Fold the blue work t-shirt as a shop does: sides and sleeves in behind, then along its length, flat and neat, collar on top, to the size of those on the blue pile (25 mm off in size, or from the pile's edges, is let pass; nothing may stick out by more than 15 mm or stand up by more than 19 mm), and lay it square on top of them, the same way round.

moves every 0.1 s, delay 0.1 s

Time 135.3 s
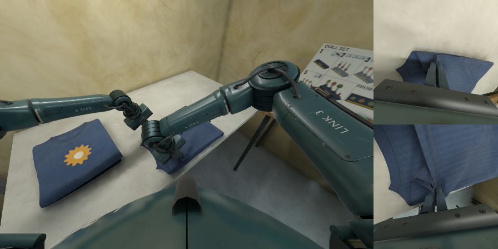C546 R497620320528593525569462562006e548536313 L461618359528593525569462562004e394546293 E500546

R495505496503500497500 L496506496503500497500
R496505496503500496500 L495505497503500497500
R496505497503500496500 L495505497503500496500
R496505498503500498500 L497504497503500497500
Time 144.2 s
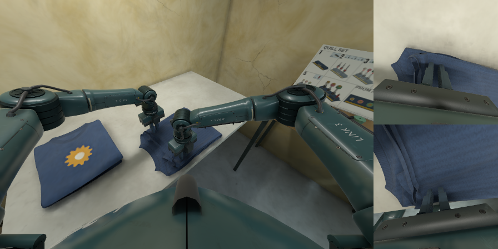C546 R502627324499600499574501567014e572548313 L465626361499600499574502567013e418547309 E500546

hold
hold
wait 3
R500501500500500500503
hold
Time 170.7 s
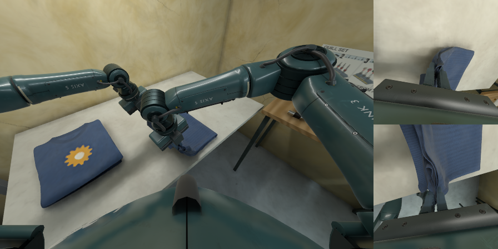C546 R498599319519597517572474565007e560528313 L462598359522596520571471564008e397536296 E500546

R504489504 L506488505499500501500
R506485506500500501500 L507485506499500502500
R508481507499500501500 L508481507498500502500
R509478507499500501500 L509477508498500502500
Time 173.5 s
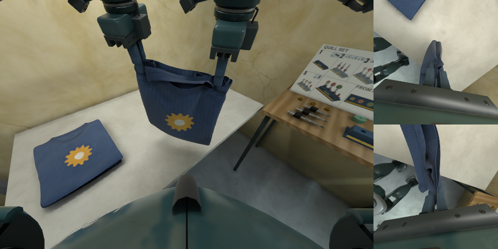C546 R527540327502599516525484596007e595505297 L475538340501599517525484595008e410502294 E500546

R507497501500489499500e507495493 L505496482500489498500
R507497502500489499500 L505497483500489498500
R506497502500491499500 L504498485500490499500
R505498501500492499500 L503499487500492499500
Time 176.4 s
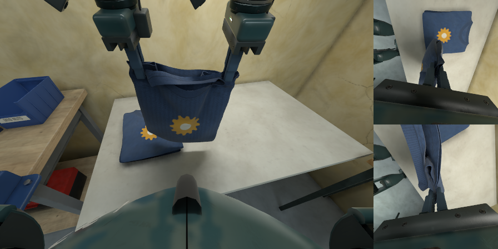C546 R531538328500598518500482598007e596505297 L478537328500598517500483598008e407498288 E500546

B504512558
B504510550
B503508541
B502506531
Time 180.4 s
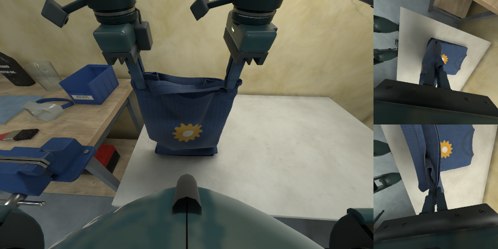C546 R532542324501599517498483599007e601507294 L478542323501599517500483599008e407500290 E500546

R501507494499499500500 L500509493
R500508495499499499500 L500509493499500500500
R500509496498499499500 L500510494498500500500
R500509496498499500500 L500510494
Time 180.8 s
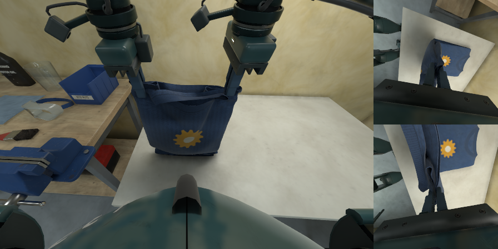C546 R532545322501599515497485599007e602508295 L478546320500599515500485599008e406501290 E500546

R501509496 L500510495498499499500
R501507497499499500500 L500509496
R500506498 L500508497499500500500
R500505499499499500500 L500506498
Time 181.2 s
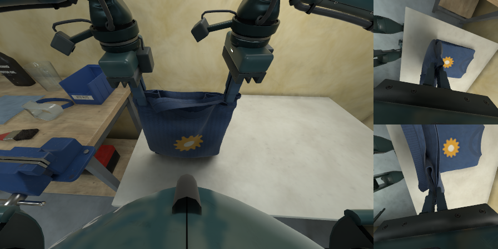C546 R532549320501599513496487599007e603510295 L478551318501599513500487599008e405503290 E500546

R500504499 L500504499499499500500
L500502499
hold
hold
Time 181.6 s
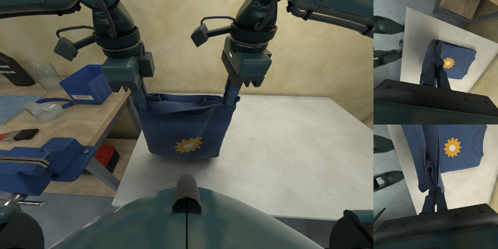C546 R532550320501599513495487599007e603510295 L478551317501599512499488599008e405503291 E500546

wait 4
R500502502499500500500 L500501502
R500504503 L500503504499500500500
R500506505498500500500 L500506506498500500500
R500507507498500500500 L500507508498499500500
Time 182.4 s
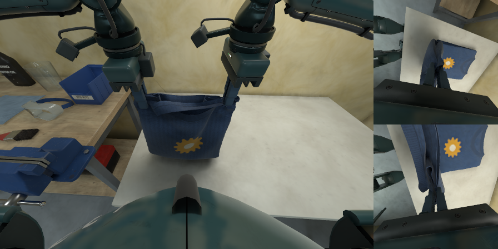C546 R532551321501599511496489599007e603511296 L478552318501599511500489599008e405504292 E500546

R500508510498500500500 L500508510498499500500
R500508512498500500500 L500508513498500500500
R500507513497500500500 L500507514497500500500
R499506513497500501500 L500506514497500500500
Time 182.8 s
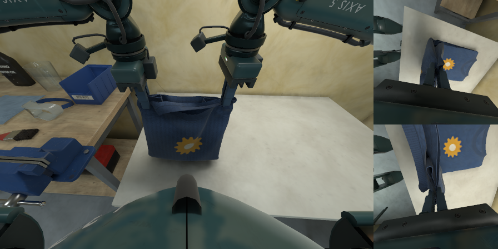C546 R532555325501600508496492600007e601514298 L478556324501600508500492600008e407507294 E500546

R499506513498500501500 L499506515498499500500
R500505514498500500500 L499506515498499500500
R500506514498501500500 L500506515498500500500
R500507514498501500500 L500507515498500500500
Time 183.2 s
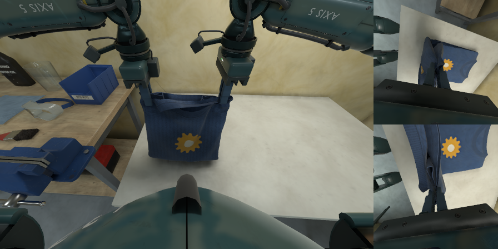C546 R532557332500600504497496600007e599516300 L478559330501600504499496600008e409509297 E500546

R500507513498500500500 L500508514497499500500
R500508513498500500500 L500508513
R500509513498500500500 L500508513498500500500
R499509513498500500500e493501504 L499509513498500500500
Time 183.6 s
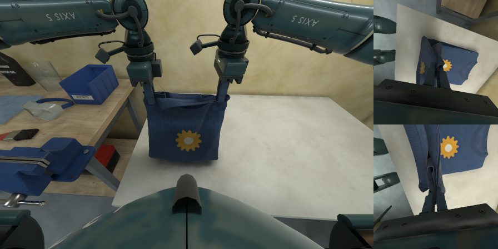C546 R533561338500600501498499600007e597518302 L478562336500600501499499600008e412511300 E500546

R499509513498500500500 L499509513497500500500
R500508514498501501500 L500509514
R500509513498501501500 L500509514498499501500
R500509513498500500500 L500509513498499501500
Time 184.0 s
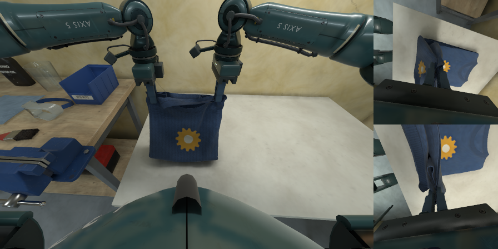C546 R532565344499600497499503600007e594520304 L478566343500600497500503600008e415514303 E500546

R500510513498500500500 L500509513498500500500
R500510512498500500500 L499510513498500500500
R500510512498500500500 L500510513498500500500
R500510512498500500500 L500510512498500500500
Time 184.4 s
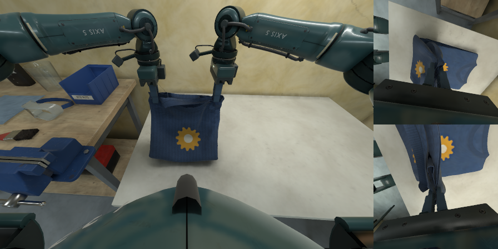C546 R532569349500600494499506600007e590523306 L478570348500600494500506600008e419517306 E500546

R499510512498500500500 L500510512498499500500
R499509512498500500500 L499510512498499500500
R500509511 L500509511498500500500
R500508509499500500500 L500507508498500500500
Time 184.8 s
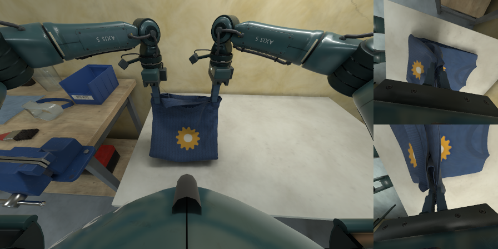C546 R532574355500600491500509600007e587525308 L478575355500600491500509600008e423520308 E500546

R500506506 L500506506
R500504504499500500500 L500504504
L500502502
hold
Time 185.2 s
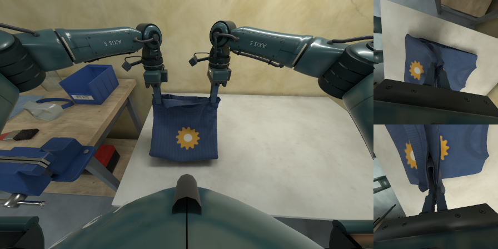C546 R532576357500599490500510599007e585526309 L478577356500599490500510599008e424522309 E500546

hold
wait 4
L500500500499500500500
hold
hold
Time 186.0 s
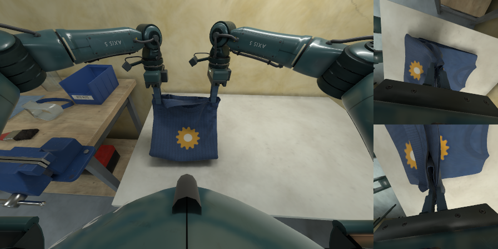C546 R532576357500599490500510599007e585526309 L478577357500599490500510599008e425522309 E500546

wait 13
R500502502 L500501502
R500504505 L500504505
R500507508 L500507508
R499509509 L500509509
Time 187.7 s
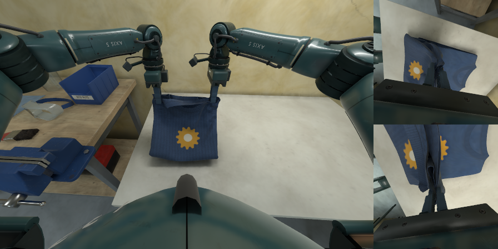C546 R533578359500599490500510599007e583527310 L478578358500599489500511599008e426523310 E500546

R499510510 L500509510501499500500
R500509510501500500500 L500509510
R500509510 L500509510
R500509510 L500509510
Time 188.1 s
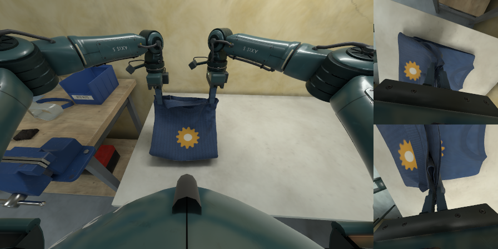C546 R532582363500600490500510600007e580530311 L478582363500600490499510600008e429526311 E500546

R500510510501500500500 L500509510
R500509510 L500509510501500500500
R500507508 L500507508
R500505506 L500505505
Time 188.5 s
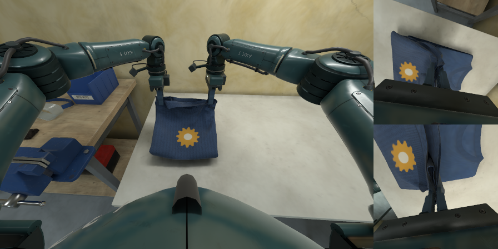C546 R533586367500600491500509600007e577532312 L478586367500600491500509600008e432528312 E500546

R500503503 L500502503
hold
hold
L500500499
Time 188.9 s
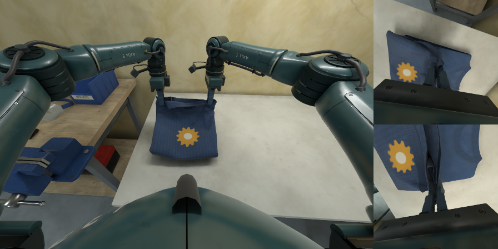C546 R533587368500600491500509600007e576532312 L478587368500600492500508600008e433529313 E500546

hold
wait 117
R500500499 L500500499 B501500500
R500500497 L500500498 B502500500
R500500496 L500500497 B503500500
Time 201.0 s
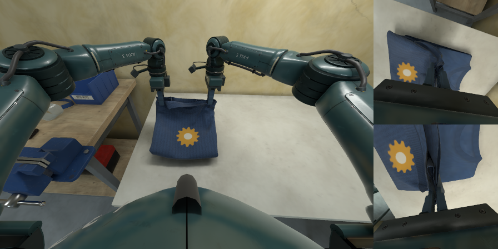C546 R533587368500600491500509600007e577532312 L478587368500600492500508600008e433528313 E500546

R500499496 L500500495 B504500500
R500499495 L500500494 B505500500
R500500494 L500500494 B507500500
R500500493 L500500493 B508500500
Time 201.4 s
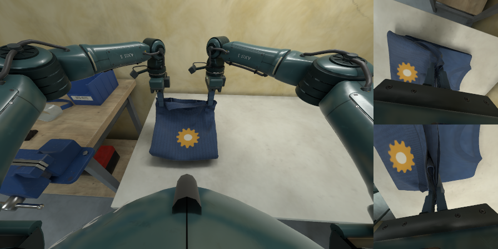C546 R533587366500600492500508600007e579532312 L478587366500600492500508600008e430528312 E500546

R500500492 L500500492 B508500500
R500500491 L500499491 B508500500
R501500490 L500499491 B509500500
R500500490 L500500491499500500500 B510500500
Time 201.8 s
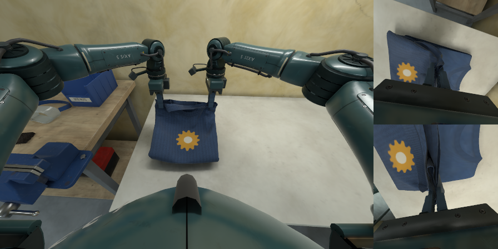C546 R532587362500600492500508600007e583532311 L478587362500600492499508600008e427527311 E500546

R500500490 L500501490 B510500500
R500500490 L500500489 B510500500
R500500489 L500499489 B510500500
R500500489 L500500490 B510500500
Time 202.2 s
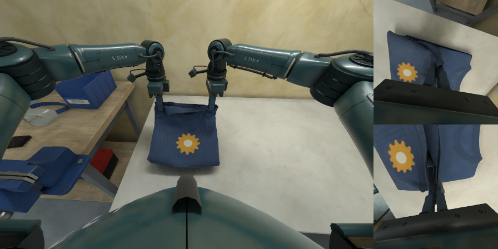C546 R532587358500600492500508600007e586531310 L478587357500600491500509600008e424526310 E500546

R500500490 L500500490e494495497 B510500500
R500500491 L500500490 B510500500
R501500490 L500500491 B509500500
R500500491 L500500492 B509500500
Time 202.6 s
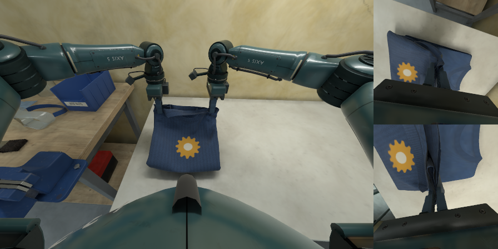C546 R532587353500600492500508600007e589531309 L478588353500600491500509600008e421525309 E500546

R500500492 L500499492 B508500500
R500500493 L500500493 B507500500
R500500494 L500500494 B506500500
R500499495 L500500495 B505500500
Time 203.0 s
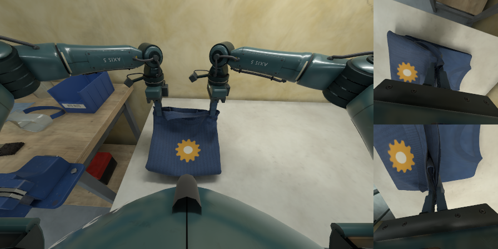C546 R532587350500600492500508600007e591531308 L478588350500600491500509600008e419524308 E500546

R500500496 L500500496 B504500500
R500500496 L500500497 B503500500
L501499498
hold
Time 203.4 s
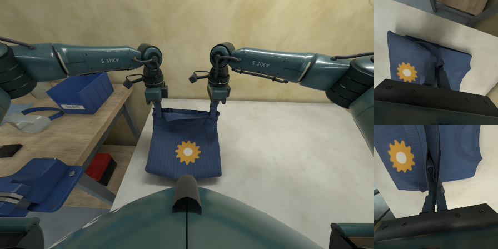C546 R532587348500600492500508600007e592531307 L478588348500600491500509600008e419524307 E500546

L500500499
hold
hold
hold
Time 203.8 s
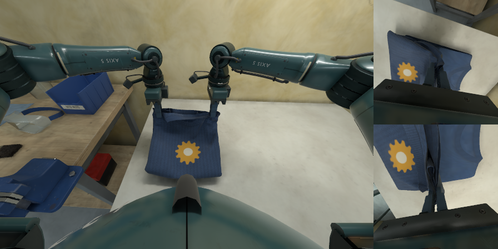C546 R532587348500600492500508600007e592531307 L478588348500600491500509600008e418524307 E500546

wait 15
R500501503 L500501503
R500502506 L500502506
R500504509499500500500 L500504509499500500500
R500505511 L500505511
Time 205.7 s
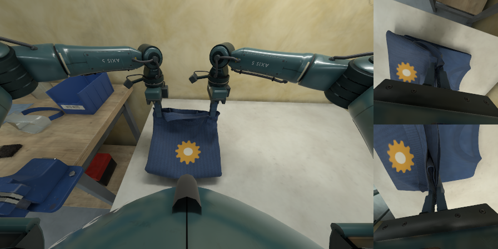C546 R532588350500600491500509600007e590532308 L478588350500600491500509600008e420525308 E500546

R500506511499500500500 L500505511499500500500
R500507511499500500500 L500506511
R500507511499499500500 L500506512499499500500
R500507511499499500500 L500507512
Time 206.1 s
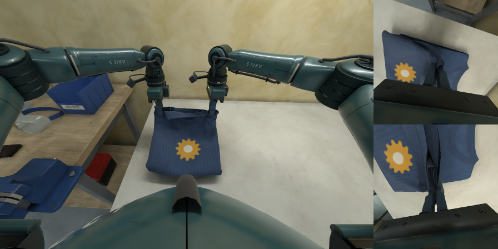C546 R533591356500599490500510599007e587534310 L478591356500599489500511599008e424527310 E500546

R500508511499500500500 L500507511499500500500
R500508511499500501500 L500507510499500500500
R500508511 L500508510
R500509510499500500500 L500509510499500500500
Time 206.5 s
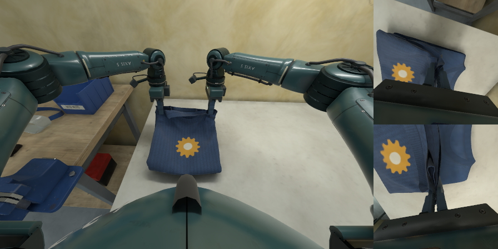C546 R533594360499599488500512599007e583536311 L478594360500599488500512599008e428530312 E500546

R500510509 L499509509
R500510509 L500509508
R500510509 L500510508499499501500
R500511508499500500500 L500511508
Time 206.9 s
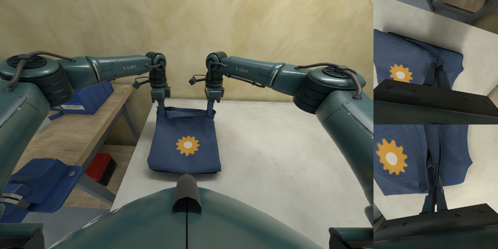C546 R533599364500599487500513599007e578539312 L478598364500599487500513599008e432534313 E500546

R499511508 L500511508499500500500
R499510507 L499511507
R500509505 L499509505
R501507504 L500506503
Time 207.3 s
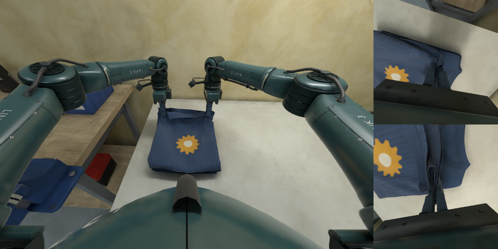C546 R533604367500599486500514599007e574541313 L478603367499599486500514599008e436537314 E500546

L501503502
L500501501
hold
hold
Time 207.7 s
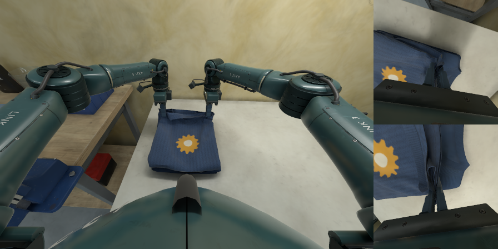C546 R533605368500599487500513599007e574542313 L478604368499599486500514599008e436538314 E500546

hold
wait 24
R500502501 L500502501
R500505502 L500505502
R500508503 L500508503
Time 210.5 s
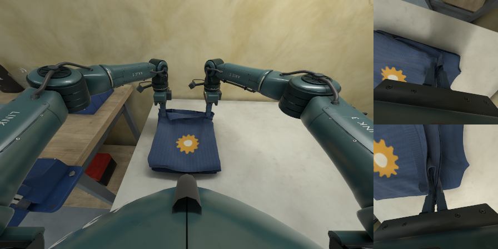C546 R533606368500599486500514599007e573542313 L478606369499599486500514599008e437538314 E500546

R500510504 L500510503
R500511504 L500511503
R500511503 L500510503
R500511503 L500510502
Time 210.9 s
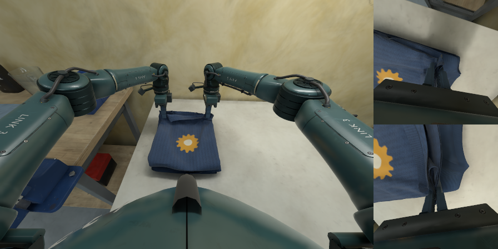C546 R533610370500599486500514599007e571545313 L478610370499599486500514599008e439541314 E500546

R500511502 L500511502
R500511502 L500511502
R500511502 L501510502
R500509502 L501509501
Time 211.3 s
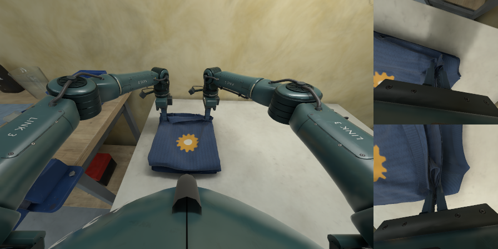C546 R533615371500599486500514599007e568548313 L478614371500599486500514599008e442544314 E500546

R500507501 L500506501
R500506500 L500504501
L500503500
R500505499
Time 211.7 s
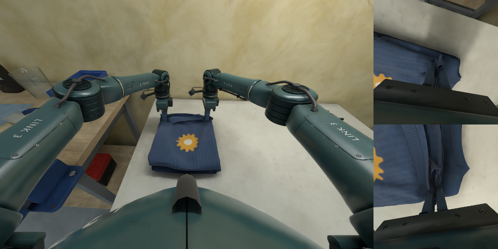C546 R533616371500599487500513599007e567548314 L479615371500599486500514599008e442545315 E500546

hold
hold
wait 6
R500504502500500500511 L499502503500500500510
R500503505502500500525 L499502505502500500524
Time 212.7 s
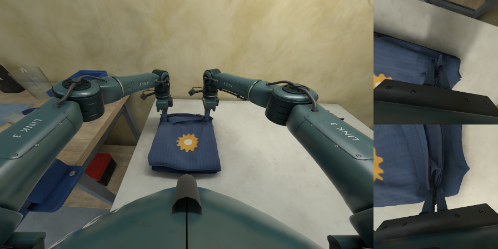C546 R533616372499599487500513599014e567548314 L478615371500599487500513599014e442545315 E500546

R500501507504500500500 L500501507504500500500
R500498507506500500524 L500498507506500500523
R500498507507500500500 L500498508507500500500
R500499508507500500520 L500499508507500500519
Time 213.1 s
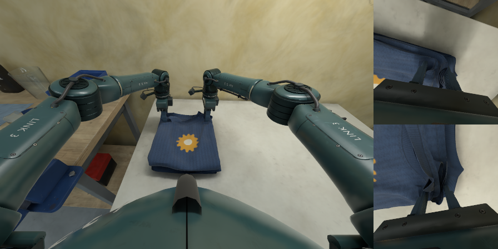C546 R533616375500600495500505600046e569548313 L478615374500600495500505600046e440544314 E500546

R500499508506500500500 L500499508507500500500
R500498508506500500517 L500498508506500500517
R500498508506500500500 L499498508506500500500
R500498507505500500500 L500499506505500499500
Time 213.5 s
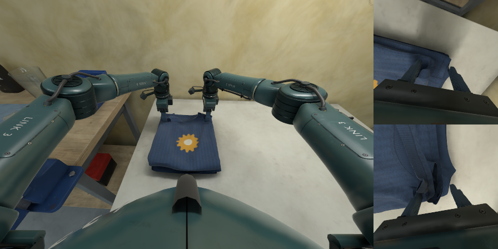C546 R533615378500600504500496600072e572547313 L478615378500600505500495600072e438542314 E500546

R500499504 L500499504
hold
hold
hold
hold
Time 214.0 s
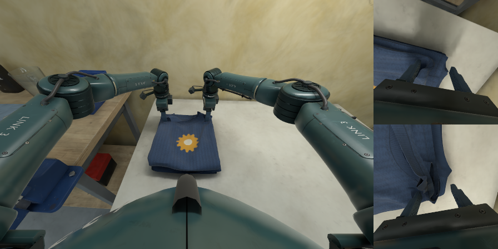C546 R533615379500600507499493600072e572546313 L478614379501600507500493600072e437542314 E500546

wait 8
R500497502504501499500 L500498502504500501500
R500495504508501499500 L500495504508500500500
R501494505509500500500 L499494506509500500500
R500494506509500500500 L499495507509500500500
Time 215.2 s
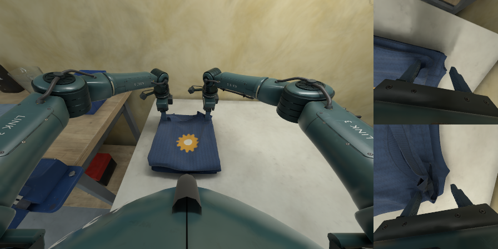C546 R533613380501599514500486599072e576545313 L478613380501599514500486599072e434540314 E500546

R500495508509500500500 L500495508509500500500
R500495509509500500500 L500495508509500499500
R501496508508500500500 L500496508508500499500
R500498508507500500500 L500497508507500500500
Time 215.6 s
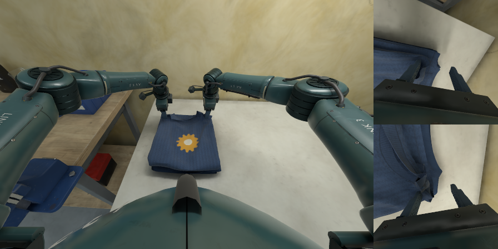C546 R533611384501596528500472596072e579543312 L478611383501596528500472596072e430538313 E500546

R499500509505500500500 L501499508505500500500
R500501509503500500500 L500500509503500500500
R500502507 L499502509
R500503507 L500503508
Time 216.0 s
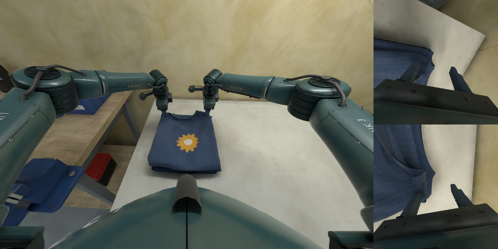C546 R533611388501594534500466594072e578544312 L478610387501594534500466594072e431538313 E500546

R500503507 L500503507
R500503506 L500503506
R499502504 L500503505
R500501503 L500502504
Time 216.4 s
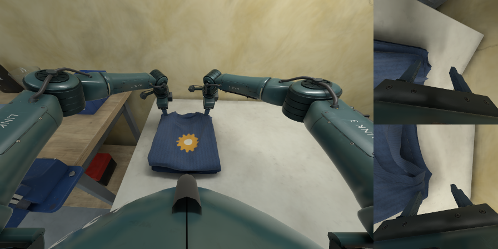C546 R533612390501594534500466594072e575545313 L479612390501594534500466594072e434540314 E500546

hold
R500500501
hold
hold
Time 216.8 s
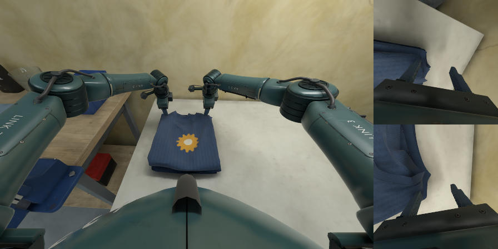C546 R533612391501594534500466594072e575545313 L479612391501594534500466594072e434541314 E500546

hold
R500503500 L500502500
R500504500 L500504500
R500503500
hold
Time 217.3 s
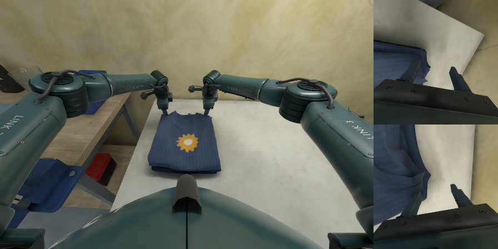C546 R533613391501594534500466594072e575546313 L479613391501594534500466594072e435541314 E500546

hold
R500501500 L500502500
R500502500
hold
hold
